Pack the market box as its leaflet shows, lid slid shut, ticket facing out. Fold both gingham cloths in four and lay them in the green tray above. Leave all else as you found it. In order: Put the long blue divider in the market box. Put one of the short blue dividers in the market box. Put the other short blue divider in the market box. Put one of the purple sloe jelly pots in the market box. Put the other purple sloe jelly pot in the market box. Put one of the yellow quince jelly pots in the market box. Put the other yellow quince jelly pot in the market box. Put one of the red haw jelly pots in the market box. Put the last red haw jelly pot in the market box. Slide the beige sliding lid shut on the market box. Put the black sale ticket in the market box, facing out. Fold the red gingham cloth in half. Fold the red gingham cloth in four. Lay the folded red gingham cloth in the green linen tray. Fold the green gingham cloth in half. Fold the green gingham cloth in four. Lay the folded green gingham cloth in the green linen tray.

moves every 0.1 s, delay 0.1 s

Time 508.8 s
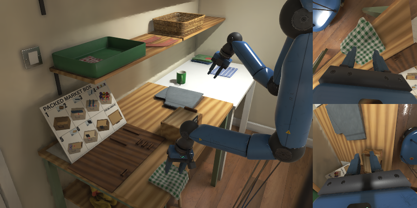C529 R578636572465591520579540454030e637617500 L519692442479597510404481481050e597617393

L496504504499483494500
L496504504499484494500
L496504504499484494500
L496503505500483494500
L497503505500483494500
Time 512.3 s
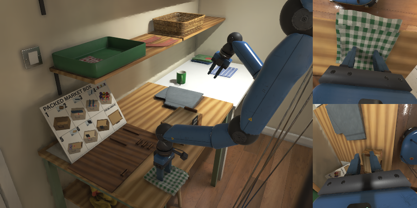C529 R578636572465591520579540454030e637617500 L509706451500600500443500418050e571615410

L494501502500510501500
L494501502500511500500
L495501502500511500500
L495501501500512500500
L496501501500512500500
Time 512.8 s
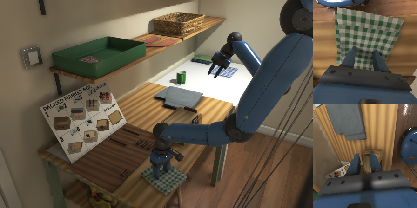C529 R578636572465591520579540454030e637617500 L506706452500600500428500431050e568614412

L497501500500512500500
L498501500500513500500
L499501499500514500500
L500501499500514500500
L500501499500513500500
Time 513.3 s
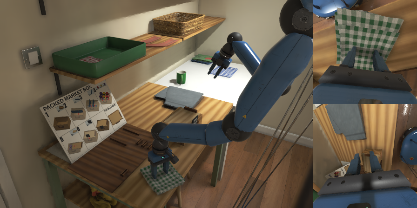C529 R578636572465591520579540454030e637617500 L505706452500600500413500450050e566614413

L499501499500513500500
L499501498500514500500
L500501498500514500500
L501501498500513500500
L501501498500513500500
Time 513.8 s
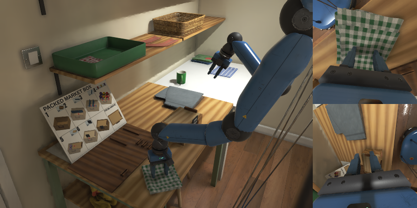C529 R578636572465591520579540454030e637617500 L505706452500600500403500474050e566614413

L501501497500513500500
L502501497500514500500
L502501497500514500500
L502501498500513500500
L502501498500513500500
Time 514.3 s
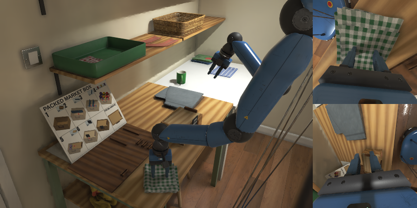C529 R578636572465591520579540454030e637617500 L505706450500600500400500499050e567614412

L503501497500513500500
L503501496500513500500
L504501496500512500500
L505501495500511500500
L506501495500511500500
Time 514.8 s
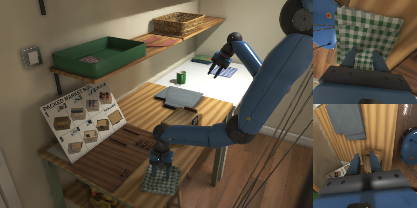C529 R578636572465591520579540454030e637617500 L507706449500600501403500523050e569615411

L506501495500511500500
L506501495499510500500
L506501494499509500500
L506501494500508500500
L507501494500507499500
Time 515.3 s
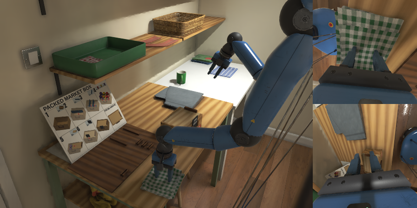C529 R578636572465591520579540454030e637617500 L509706447499600500409499540050e572616408

L508501494500505499500
L507501494500503500500
L507501494500503500500
L507501495500503500500
L506501496500502500500
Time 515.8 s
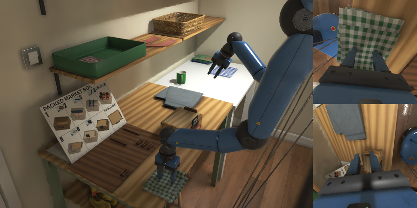C529 R578636572465591520579540454030e637617500 L513706444500600500412500548050e576617406

L504501497
hold
hold
hold
hold
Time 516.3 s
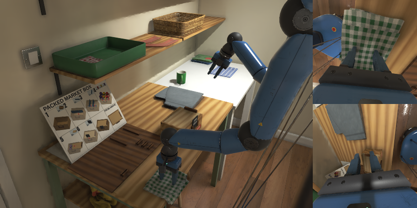C529 R578636572465591520579540454030e637617500 L514706443500600500413500549050e578617405

hold
hold
hold
hold
hold
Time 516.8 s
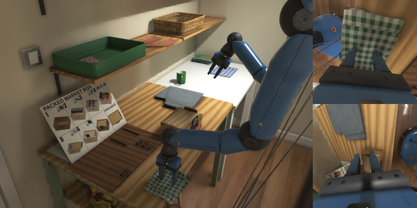C529 R578636572465591520579540454030e637617500 L514706443500600500413500549050e578617405

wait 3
L502501499
hold
hold
L502501498
hold
L502501498
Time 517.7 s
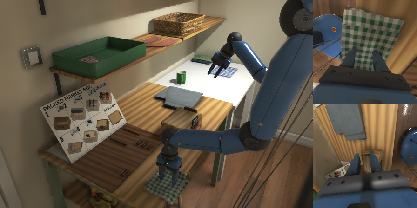C529 R578636572465591520579540454030e637617500 L514706443500600500413500549050e578617405

L502500499
L502499499
L501497499
L500495499500501500497
L500493499
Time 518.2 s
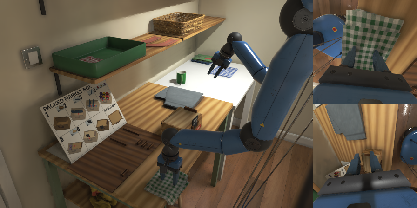C529 R578636572465591520579540454030e637617500 L515706443500600500413500549050e579617404

L501491499500500501500
L505487497501500503500
L509484493503501505500
L512484491505501508500
L514486490506501510500
